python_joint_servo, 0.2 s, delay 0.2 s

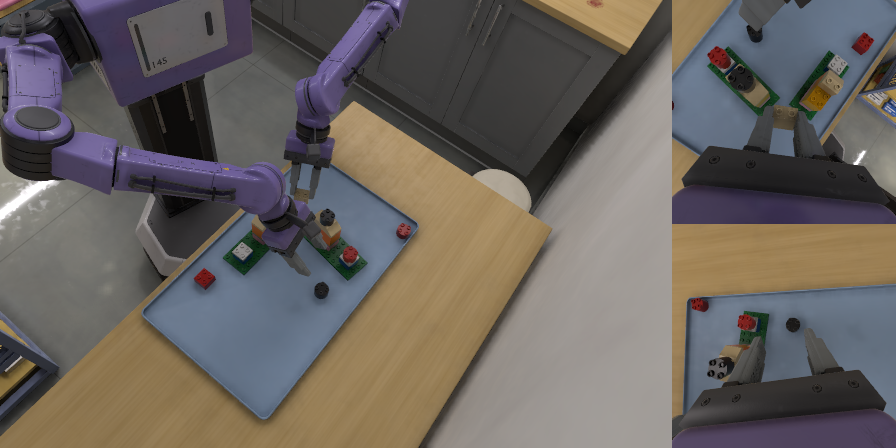R joints 106 22 65 87 72 54 31, 623 -13 125, 44 26 -86, 43 -90 -6, 56. L joints 107 46 67 121 65 58 16, 482 66 123, 32 -34 -88, -73 -68 0, 30. Torso joints 780. Base. Camera 942 -298 1030, -34 36 -87, 59 80 10
right.servo_j([1.842, 0.381, 1.132, 1.515, 1.259, 0.940, 0.538])
right.gripper.move(0.056)
left.servo_j([1.876, 0.799, 1.165, 2.104, 1.127, 1.019, 0.282])
left.gripper.move(0.030)
torso.move(0.780)
base.move(0.000, 0.000, 0.000)

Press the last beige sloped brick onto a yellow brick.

right.servo_j([1.714, 0.378, 1.215, 1.336, 1.485, 0.868, -0.063])
left.servo_j([1.837, 0.693, 1.218, 2.000, 1.352, 0.975, -0.110])
left.gripper.move(0.021)
